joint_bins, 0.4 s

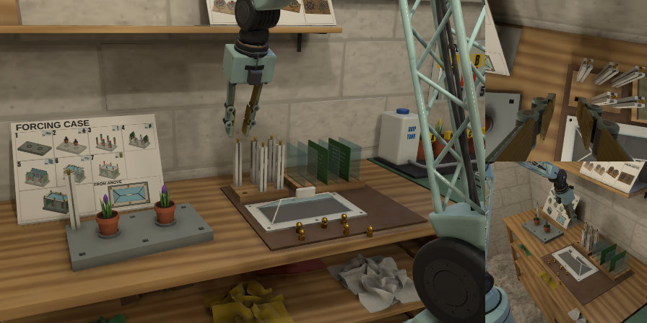R joints 28 14 110 -5 36 15, 669 -366 260, 28 -21 -94, -63 -77 -2, 38. Torso joints 18. Camera 74 658 550, 47 -83 -32, -87 -49 1

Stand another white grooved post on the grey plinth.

153 131 132 139 121 98 54 128
